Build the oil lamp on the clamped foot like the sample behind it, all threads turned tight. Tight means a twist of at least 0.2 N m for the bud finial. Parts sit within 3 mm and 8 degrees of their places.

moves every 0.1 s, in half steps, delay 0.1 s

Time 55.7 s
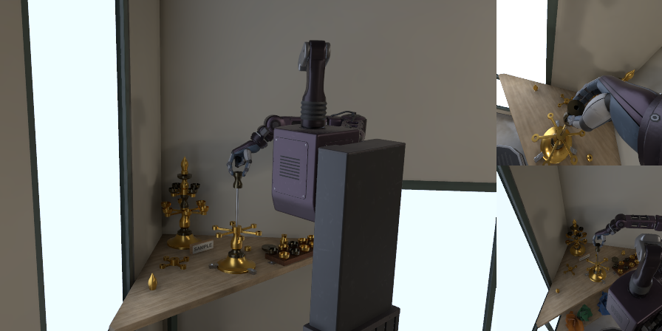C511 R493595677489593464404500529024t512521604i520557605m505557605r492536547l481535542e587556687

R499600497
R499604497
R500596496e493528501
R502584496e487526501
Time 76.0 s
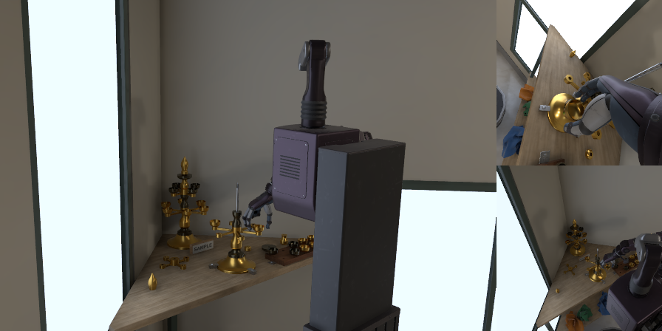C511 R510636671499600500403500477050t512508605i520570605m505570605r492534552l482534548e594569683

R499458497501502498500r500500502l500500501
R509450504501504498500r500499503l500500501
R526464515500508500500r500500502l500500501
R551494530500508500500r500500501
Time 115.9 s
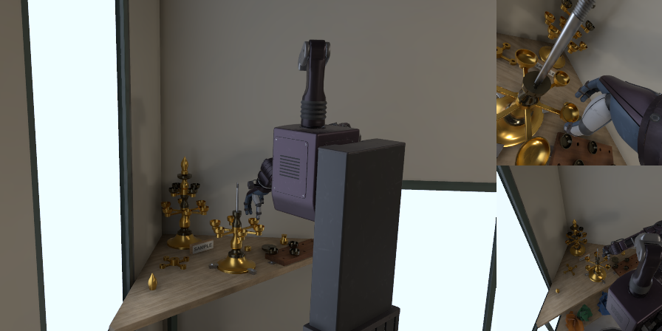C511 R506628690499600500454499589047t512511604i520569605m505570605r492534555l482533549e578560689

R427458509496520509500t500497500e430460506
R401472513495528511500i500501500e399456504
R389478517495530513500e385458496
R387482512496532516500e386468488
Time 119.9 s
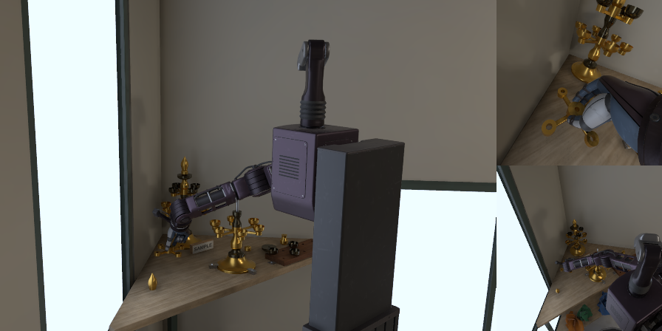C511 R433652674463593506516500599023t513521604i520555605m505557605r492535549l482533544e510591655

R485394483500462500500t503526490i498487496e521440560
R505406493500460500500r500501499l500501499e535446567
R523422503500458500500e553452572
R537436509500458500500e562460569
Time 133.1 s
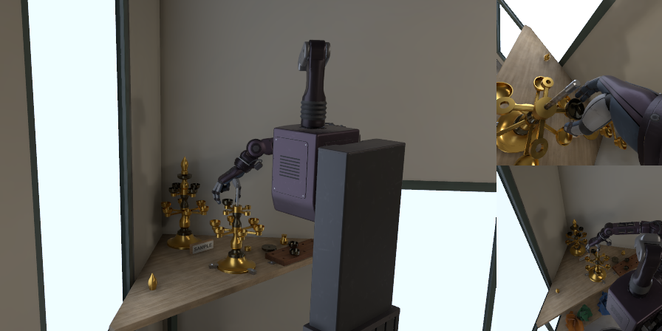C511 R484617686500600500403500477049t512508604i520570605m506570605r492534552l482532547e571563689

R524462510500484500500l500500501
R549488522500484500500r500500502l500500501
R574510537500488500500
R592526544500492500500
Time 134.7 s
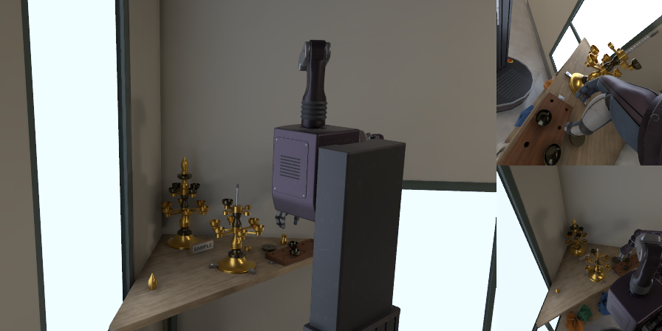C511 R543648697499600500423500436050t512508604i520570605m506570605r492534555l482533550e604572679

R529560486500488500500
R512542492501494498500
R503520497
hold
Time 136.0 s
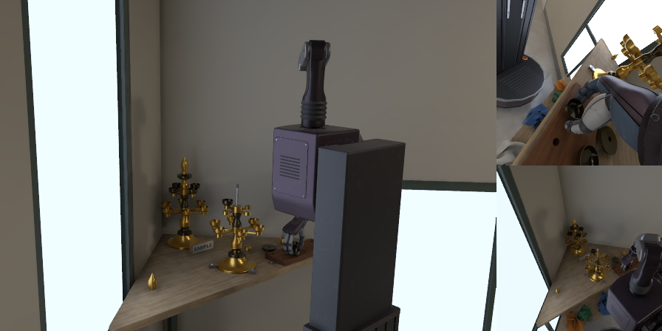C511 R544666695500600500427500431034t513515605i520562606m506562606r492534555l482533550e597580680

Rt500502499i499498499m500498499
Rt501509498i499494498m499495498r500500498l500500498
Rt502516496i498491498m499492497l501500498
Rt502517496i499491498r500500497
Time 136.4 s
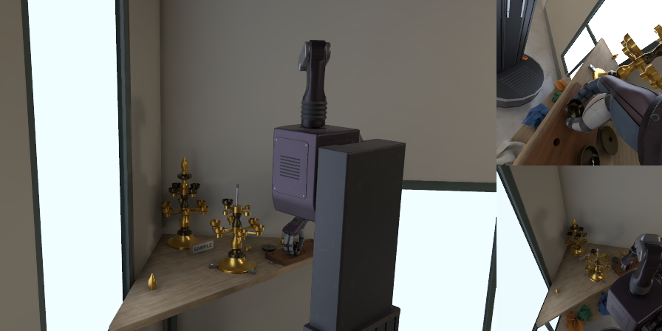C511 R544666695500600500427500431031t513517604i520561605m505561605r492534554l482533549e597580680

Rt502518496i499489498m500491497l501500498
Rr500500498
R499484497r500500498l500500498
R499456497r500500498l500500498
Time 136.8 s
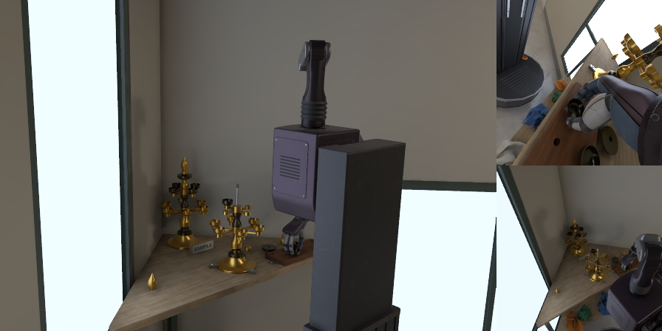C511 R544666695500600500427500431031t513517604i521560605m505560605r492534552l483533547e597579680

R492428494
R478408485500496500500t501512498i499492499m500494499r500500498l500500498
R461402473500494500500r500500498
R444408462501494498500t501514497i499492498m500494498l500501498
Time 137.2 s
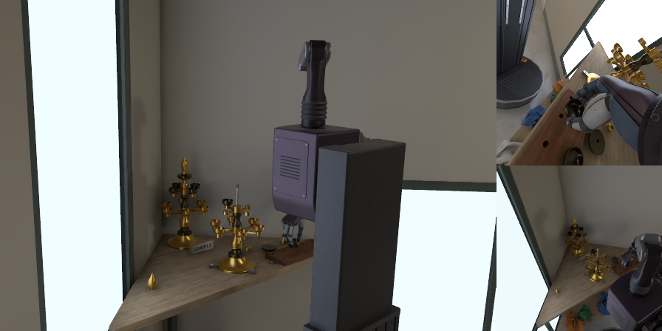C511 R542652694500600501428500430031t513517604i521560606m505560605r492534549l482533545e602572679

R434414455500494500500t501516497i498491498m500493498r500501498
R430416454500494500500t501518496m500492498
R428416453500492500500t502519495i498490497m500492497l500501499e474480515
R428418453500492500500t501513497i499493498m500495498r499501499e464480520
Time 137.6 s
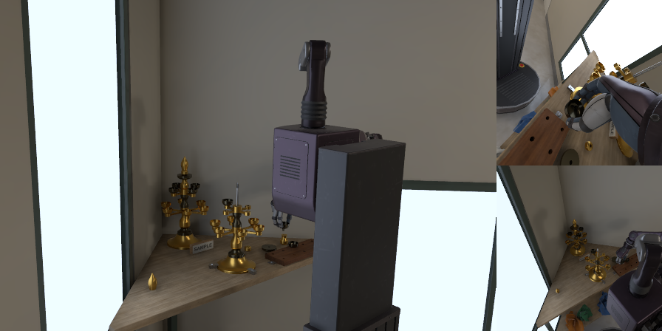C511 R529634686500600501431501428031t513517604i520560606m505560605r492535547l482534543e600568681

R425422452498490499500t501514497i499492498m500494498e454484522
R420428447498486499500t501516497m500493498r500501500e444486525
R418440447500484500500t501514497m500494498r500501500
R419450445500480500500t501513498i499493499
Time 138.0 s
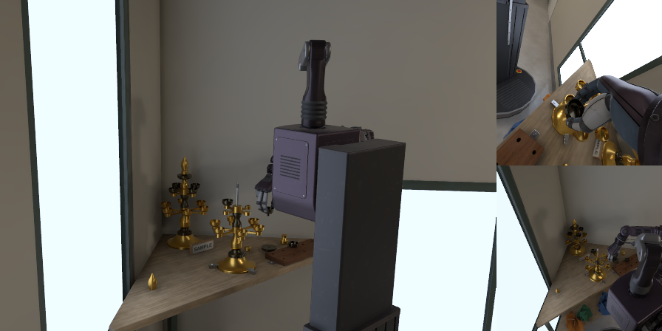C511 R514620676500600501437501422031t513517604i520560605m506560605r492536547l482535543e589565686

R429466451499482502500
R446482463499486502500
R469496476500492500500
R486500488500496500500
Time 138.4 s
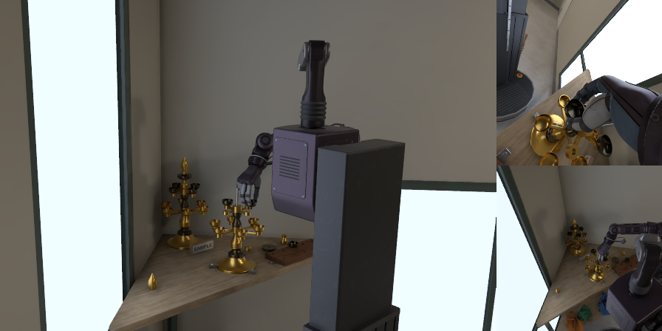C511 R501614667500600501446501416031t513516605i520560606m506560605r492536547l482535543e577565689

hold
hold
hold
R496506498
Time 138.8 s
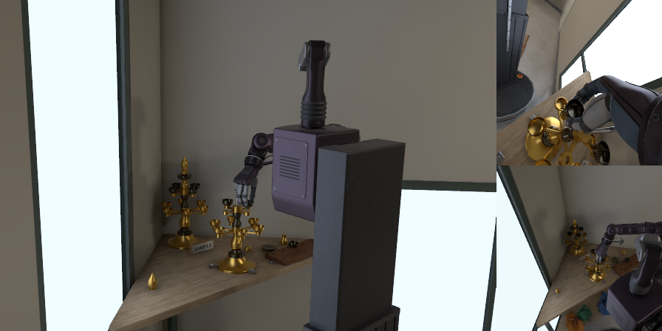C511 R501614667500600501447501415031t513516605i520560606m506560605r492536547l482535543e576565689

R494512498
R494514498
R499512497
hold
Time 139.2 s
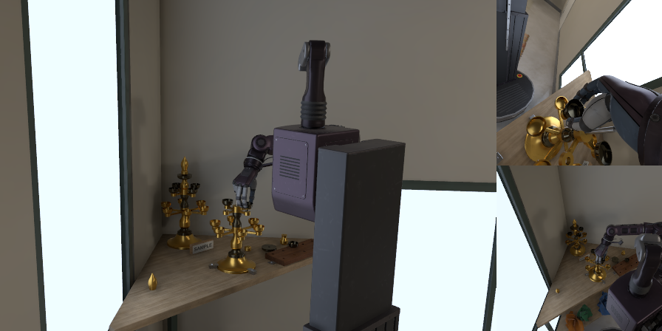C511 R500616667500600501447501415031t513516605i520560606m506560605r492536547l482535543e575566689

hold
Rt501515497i499492498
Rt501517496i499491498
Rt501519495i499490497m499493498
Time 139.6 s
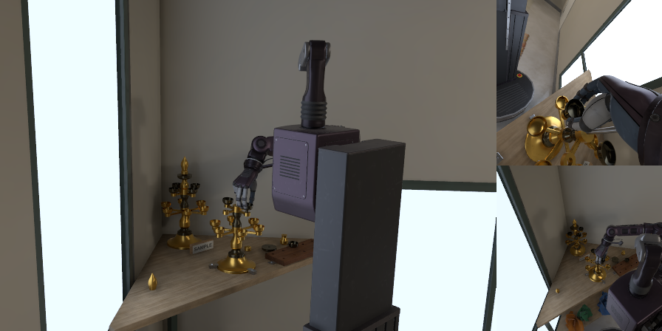C511 R500617667500600501447501415031t513516605i520560606m505559605r492536547l482535543e576567689

R499496497
R499486497
R499482497t501515496i499491498m500494498
Rt501512498i499493499m501495499
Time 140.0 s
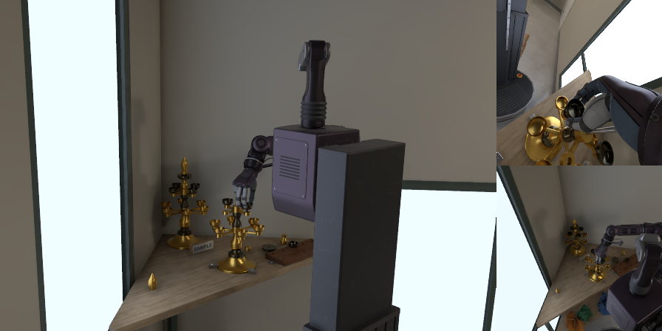C511 R500616667500600501447501415030t512517604i520560605m505560605r492536547l482535543e576566689

hold
Rm500495499
hold
R499500497
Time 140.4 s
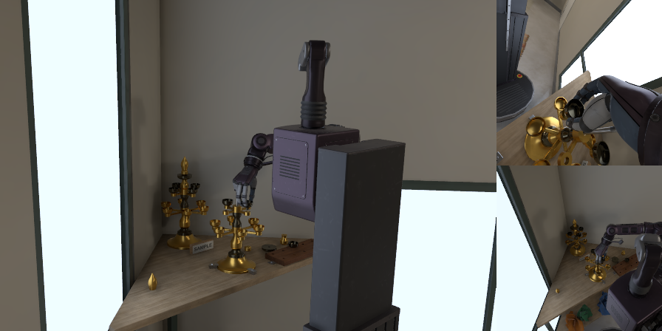C511 R500615667500600501447501415031t512517604i520560606m505560605r492536547l482535543e576566689

R499504497
R499510497
R499512497
R501512498
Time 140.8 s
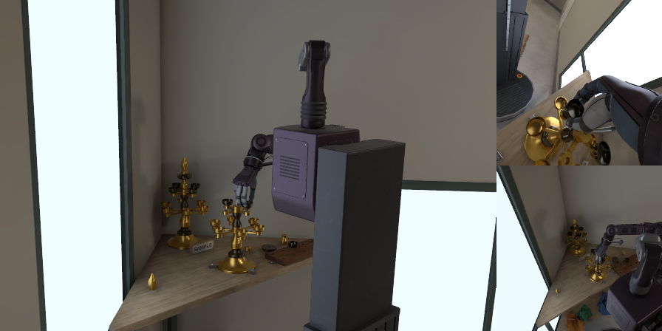C511 R500616667500600501447501415031t512517604i520560606m505560605r492536547l482535543e575566689

hold
hold
R498502499t501514497i499492498m500494498
Rt501516496i499491498m500493498
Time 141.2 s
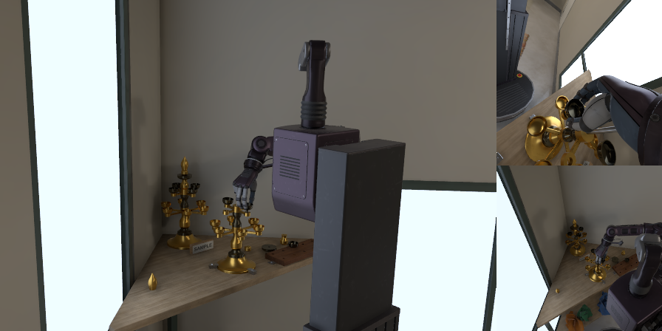C511 R500617667500600501447501415031t512517604i520560606m505560605r492536547l482535543e576567689

Rt501518496i499490498
R499496497m500492498
R501486498
R501482498t501515496i499491498m500493498
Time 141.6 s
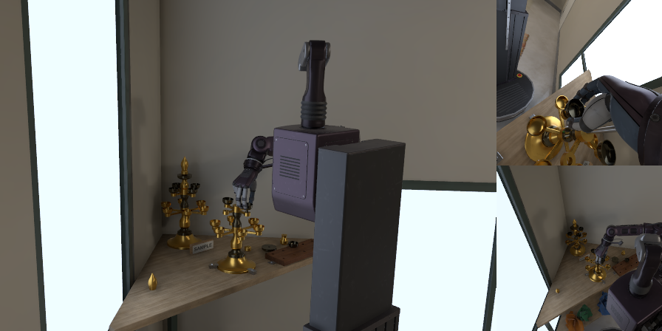C511 R500616667500600501447501415030t512517604i520560606m505560605r492536547l482535543e576566689

Rt501513497i499493498m500495498
hold
Rm500495499
hold
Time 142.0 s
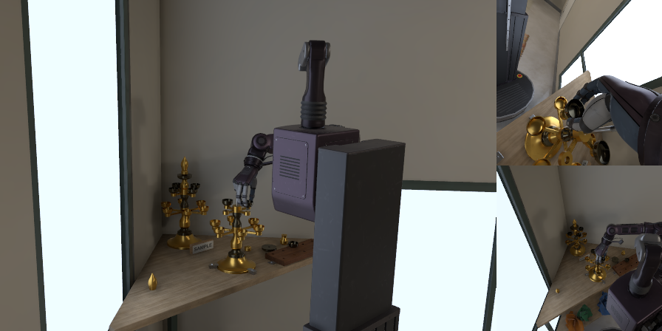C511 R500615667500600501447501415031t512517604i520560605m505560605r492536547l482535543e576566689

hold
R499504497
R501510498
R501514498e500498500
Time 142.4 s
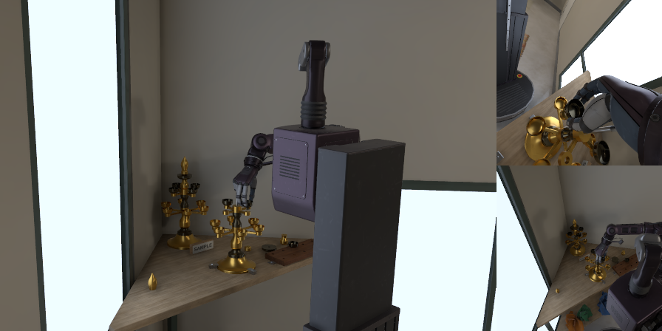C511 R500616667500600501447501415031t512517604i520560605m505560606r492536547l482535543e576566689

R501512498
R499506497
hold
hold
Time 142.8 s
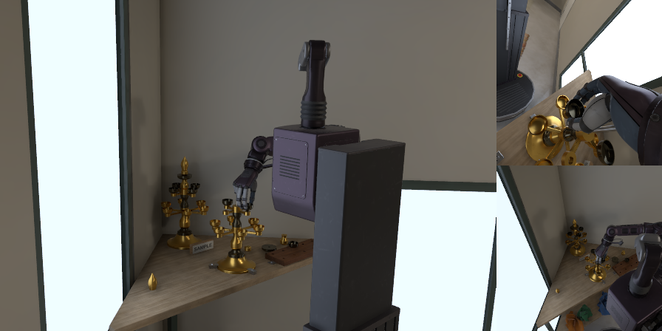C511 R500617668500600501447501415031t512517604i520560605m505560606r492536547l482535543e576566689

hold
R499502497
R499506497t502510498i499494499m500496498
R499508497t500503500i500498500m500498500
Rt500499500i500501500m500501500
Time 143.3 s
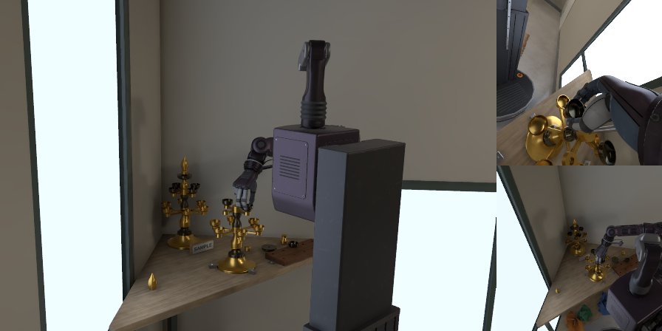C511 R500618667500600501447501415032t512516604i520561605m505560605r492536547l482535543e575567689

Rt500497500i500503500m500503500
Rt500496500i500505500m500505500
Rt500492500i500509500m500510500r500499504l500499503
Rt500495500i500507500m500507500r500499503
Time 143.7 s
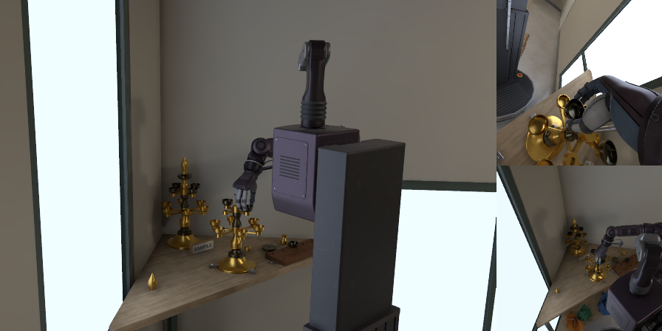C511 R500619667500600501447501415042t512511604i520566605m505566606r492536548l482535543e575567689

Ri500504500r500498506l500499505
Rr500500503l500499502
R501484498r500500503l500500501
R501454498r500500502l501500501
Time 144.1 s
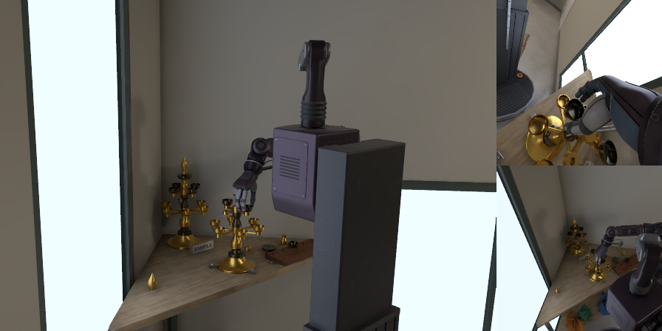C511 R500617668500600501447501415049t512509604i520570605m505570606r492535553l481533547e576566689

R515446506500504500500
R540464519500512500500
R570494535500522500500r500500501l500500501
R595512548498528499500l500500501
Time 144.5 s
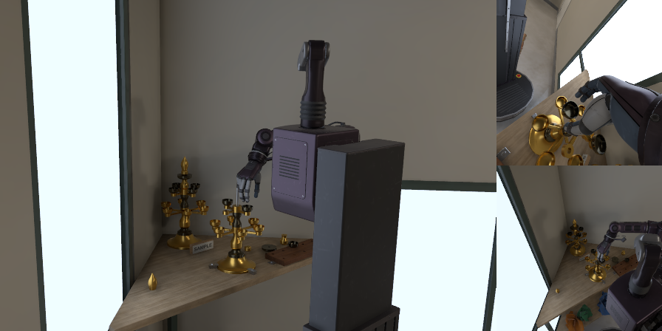C511 R507611671500600501441501420049t512509604i520570605m505570606r492534555l482533548e585564687

R603526555498530499500l500500501
R597538559500528500500l500500501
R584554563500526500500
R572566567501522498500
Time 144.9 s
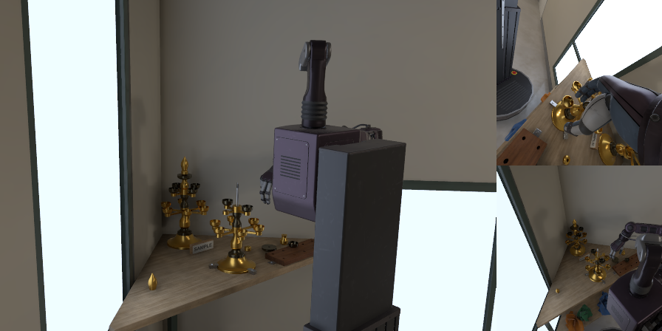C511 R526618683499600500426500432049t512508604i520570605m505570606r492534555l482533549e603564680

R562578569501520498500
R553586570500518500500e506510496
R546590571500518500500
R544590572503516499500
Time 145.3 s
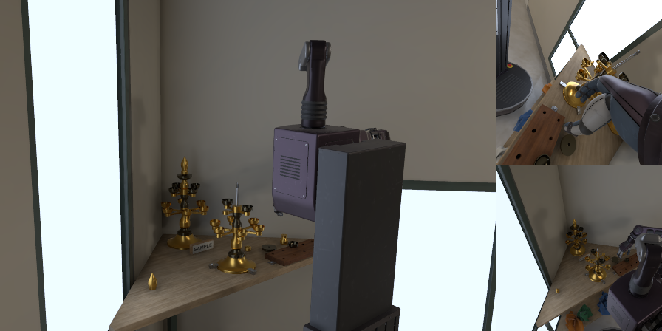C511 R538634697499600499418499443049t512508604i520570605m505570606r492534555l482533550e605567678

R542588567503516499500
R541584564502514501500
R534574553502512501500
R524562536501510498500
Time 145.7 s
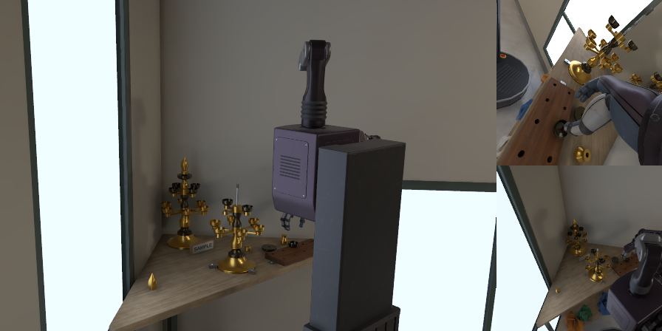C511 R546651710499600500413499451049t512508604i520570605m505570606r492534555l482533550e600574680

R512544518
R504520506
R500504500502500501500
hold
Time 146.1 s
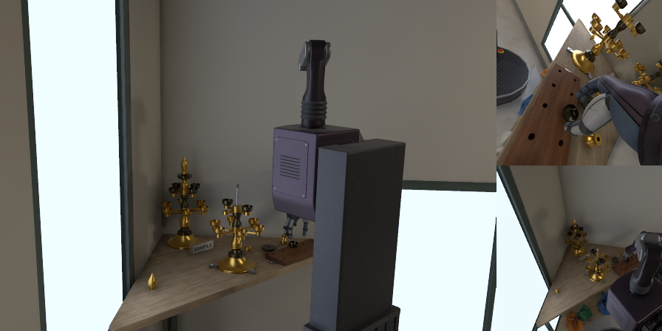C511 R548657713500600500412500453049t512508604i520570605m505570606r492534555l482533550e597577681

hold
R489520500
R481540503501500498500
R481546503
